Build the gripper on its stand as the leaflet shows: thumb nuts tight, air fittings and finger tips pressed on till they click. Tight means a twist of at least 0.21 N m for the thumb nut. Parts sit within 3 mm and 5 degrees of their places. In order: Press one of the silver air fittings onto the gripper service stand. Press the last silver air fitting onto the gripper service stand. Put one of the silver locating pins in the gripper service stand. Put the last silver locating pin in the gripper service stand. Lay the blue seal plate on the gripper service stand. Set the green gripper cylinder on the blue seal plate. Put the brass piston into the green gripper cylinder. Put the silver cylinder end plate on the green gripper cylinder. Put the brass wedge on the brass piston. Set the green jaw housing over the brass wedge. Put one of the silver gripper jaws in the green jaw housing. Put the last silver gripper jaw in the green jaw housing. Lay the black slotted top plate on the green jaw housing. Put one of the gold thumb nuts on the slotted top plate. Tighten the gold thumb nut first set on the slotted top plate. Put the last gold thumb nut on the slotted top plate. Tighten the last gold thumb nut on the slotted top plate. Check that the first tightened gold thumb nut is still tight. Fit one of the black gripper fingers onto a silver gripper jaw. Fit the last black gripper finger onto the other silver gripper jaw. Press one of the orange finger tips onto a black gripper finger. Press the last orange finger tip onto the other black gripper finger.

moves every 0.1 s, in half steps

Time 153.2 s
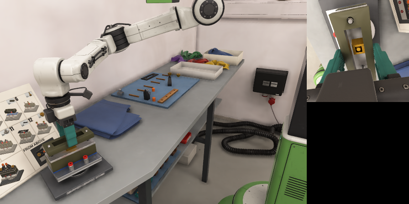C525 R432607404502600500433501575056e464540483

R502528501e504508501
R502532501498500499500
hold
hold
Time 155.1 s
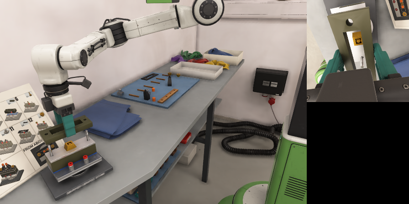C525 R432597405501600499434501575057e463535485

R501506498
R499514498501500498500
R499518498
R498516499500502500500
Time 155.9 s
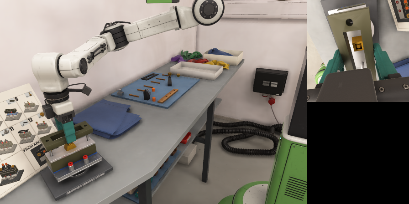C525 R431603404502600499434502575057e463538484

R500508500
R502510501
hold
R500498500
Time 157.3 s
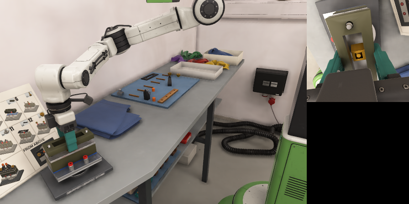C525 R431611404501600500434500575056e464541482

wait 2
R504510501
R502496501
R502478501
R500460500500500500500
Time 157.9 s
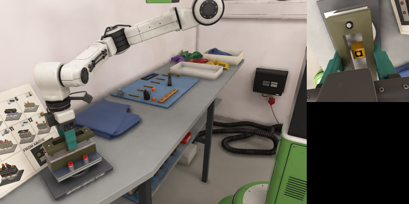C525 R431608404502600500434502575056e464541483

R499452498
R499456498
R489464489e494476486
R480476482e495478474
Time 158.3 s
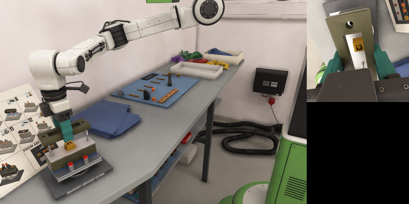C525 R429600403501600500434501575056e463536482

R477488477e498486468
R478496481e500492471
R487498488498500499500
hold
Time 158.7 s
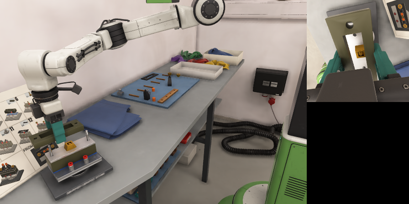C525 R426600399502600499434502575056e463535477

hold
hold
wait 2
R507498506
R515498513
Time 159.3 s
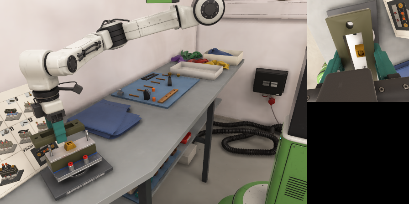C525 R427600400502600499434502575056e463535478

R527498524
R535498530
R532498527
R522498519
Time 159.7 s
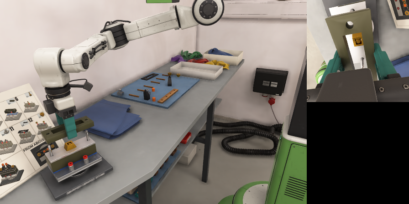C525 R433600406502600499434502575056e463537486

hold
R503498503
hold
R500498500500498500500
hold
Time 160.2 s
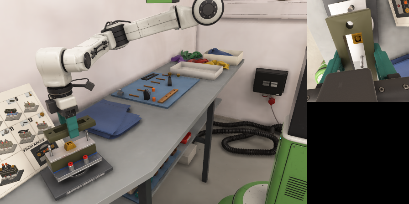C525 R434600406502600499433502575056e463537487

hold
R502504501
R504510501e500500500
R505514504e501502504
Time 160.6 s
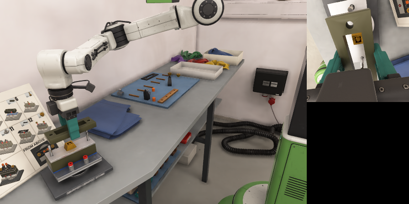C525 R434602406502600499433502575056e463537487

R503512503
R503510503
R502508501
R500508500
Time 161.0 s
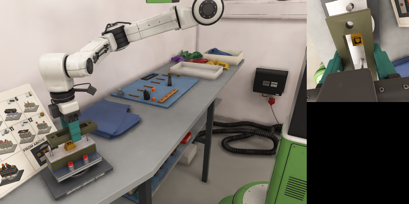C525 R435604407502600499433502575056e464539488

R500508500
R500508500
R500508500
hold
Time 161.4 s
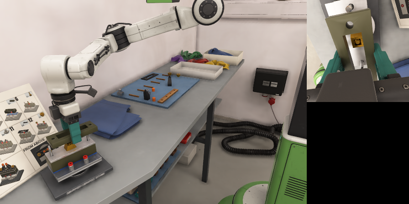C525 R435606407501600498433502575056e464540488

hold
hold
R500496500
R501490498501500498500
R493486494500500500500
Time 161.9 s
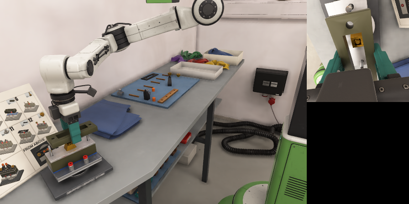C525 R434605407502600499433502575056e464540488

R488486490
R487490488501502502500
R487494488
R491496493502500501500
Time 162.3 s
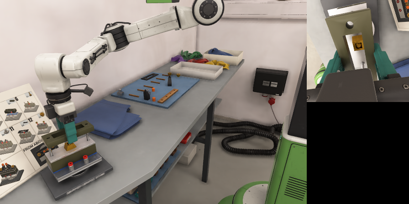C525 R432603404501600499434501575056e464538485

hold
hold
R502498501
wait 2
R502500501
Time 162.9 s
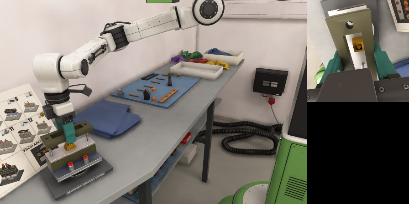C525 R432603404501600500434501575056e464538484

hold
hold
hold
R500500500
R498504499501500498500
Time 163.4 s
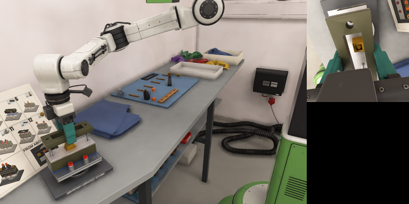C525 R432604404501600500434501575056e464538484

R498508499
R500510500
R500512500
R499514502e501502498
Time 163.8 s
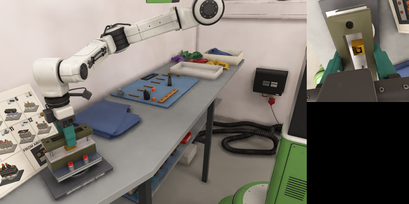C525 R431607404502600500434501575056e464540483

R499514502e501502498
R499514502e501504498
R499512502
R499508502
R499512502
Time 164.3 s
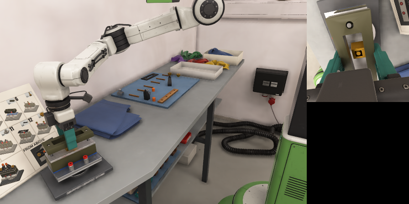C525 R431609404502600500434501575056e464540483

R499514502
R499516502
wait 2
R499510502
R502506501
R502500499
R502498499
hold
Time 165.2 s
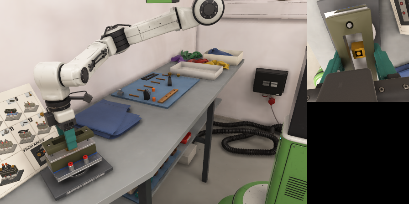C525 R431609404502600500434501575056e464541483

R502500499
R500502500
R500504500
hold
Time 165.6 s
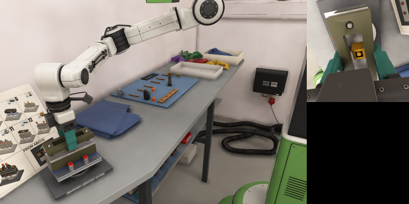C525 R431610404502600500434501575056e464541483

hold
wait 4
R500496500
hold
hold
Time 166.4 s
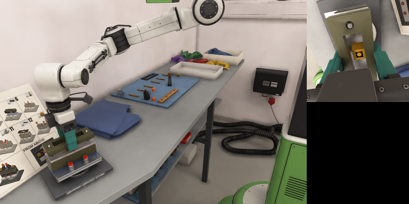C525 R431610404502600500434501575056e464541483

R500498500
hold
R499498502
hold
R499500502
R500504500
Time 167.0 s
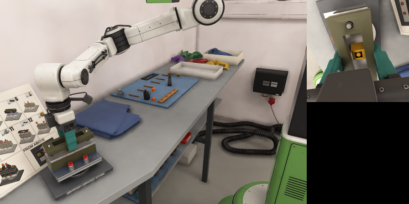C525 R431610404502600500434501575056e464541483

R500506500
R500504500
hold
hold
R500504500500500500507
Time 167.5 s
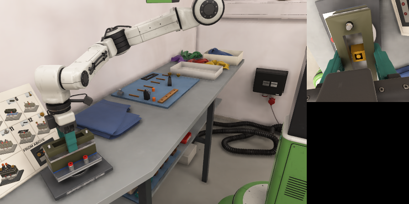C525 R431612404502600500434501575056e465542482

R500510500
R500512500
R500510500
R499512502
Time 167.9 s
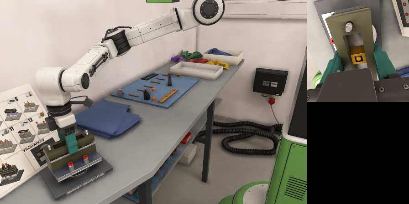C525 R431613404501600500434501575056e465543482

R499514502
hold
R500512500
hold
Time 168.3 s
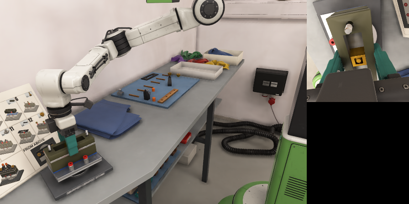C525 R431615404502600500434501575056e465544482

hold
R501500502500500500490
R501498502500500500514
R499496502500500500509
hold
R500496500
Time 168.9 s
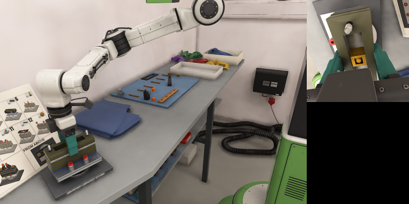C525 R431615404501600500434501575058e465544482

hold
hold
R500498500
R500488500
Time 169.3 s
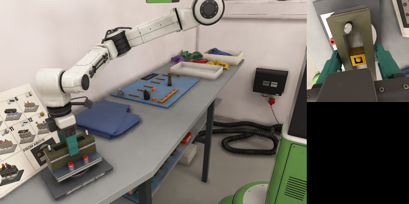C525 R431614404502600500434501575065e465543482

R500472500e493478504
R502448501
R503428503
R506428516
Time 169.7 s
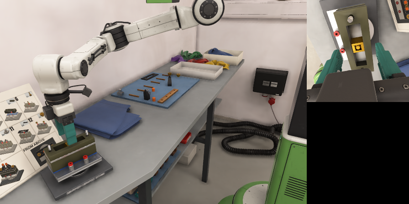C525 R431602405501600500434501575065e463538484

R513440537501498498464
R525462567501496498500e501484573
R533482590500494500500e510492600
R538496604500494500500e519500611
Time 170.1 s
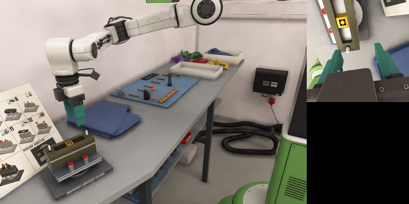C525 R437595420501600500431501573058e464534499

R540502604501494498500
R540506604501494498500
R540508604500492500500
R538508604500492500500e547504600
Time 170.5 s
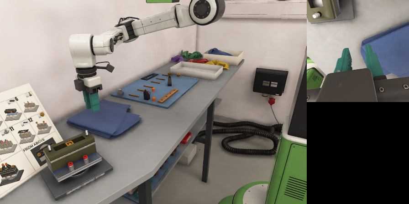C525 R445596442501600500428501569029e471537522

R538510604501494498500e551498595
R538510604502494499500e557498593
R538510604502494501500e566500591
R538512604500494500500e574500587
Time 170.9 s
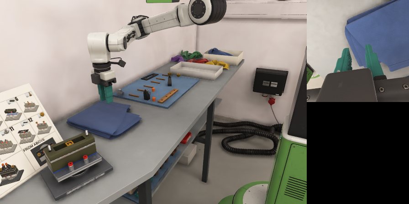C525 R453598465501600500425500566029e484536542

R538514604500494500500e580498585
R538512604500494500500e586494580
R538512602501494498500e586488572
R538512602501494498500
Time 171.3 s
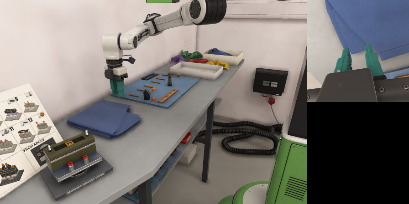C525 R461601487501600500422501562029e502535559

R538512604502494501500
R538512604500494500500
R538512602500492500500
R538512602500492500500e599476538
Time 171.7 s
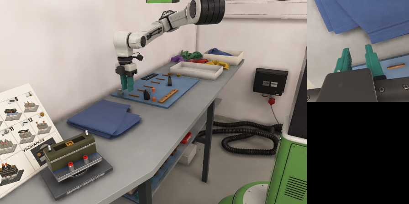C525 R470604509500600500418501558029e524533571

R538512604502494501500e597472531
R538512604500494500500e595470524
R538512604500494500500
R538512604500494500500
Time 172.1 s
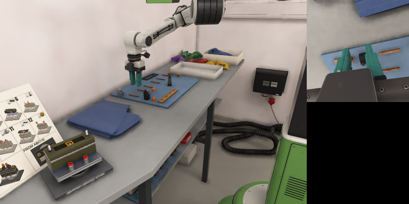C525 R478607531500600500416500554029e545527576

R538512602500494500500
R538512604502494501500
R536514601502494501500
R533520592500494500500e551482497
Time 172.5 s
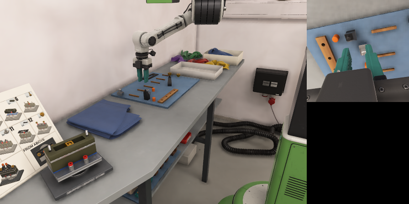C525 R486610553500600500413500550029e562523577

R528526578500496500500
R519526551
R510524524
R504514507
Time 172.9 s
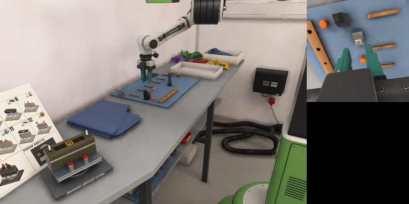C525 R489615562500600500413500549029e567523576

R501504502
hold
R500500500500498500500
hold
hold
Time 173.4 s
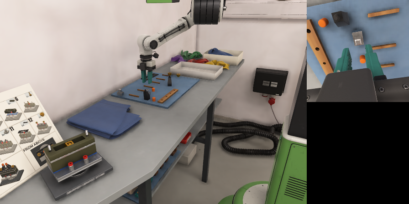C525 R489616562500600500412500548029e567523576

R498506499
R498518499
R500536500500502500500
R500550500
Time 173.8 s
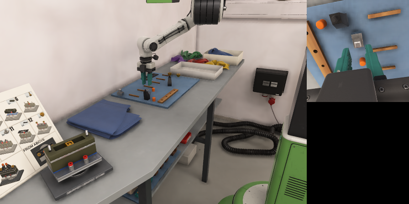C525 R489620562500600500413500548029e567526576

R500550500
R500544500
R500532500
R500520500
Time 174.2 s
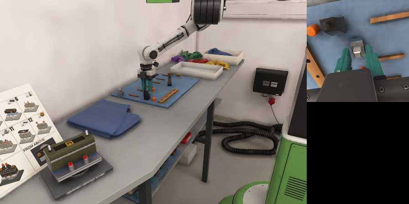C525 R489629563500600500413500549029e565533575

hold
R501502498
R501500498500500500471
hold
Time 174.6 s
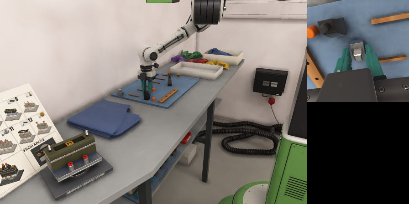C525 R489630562500600500413500549029e565534574

hold
hold
hold
hold
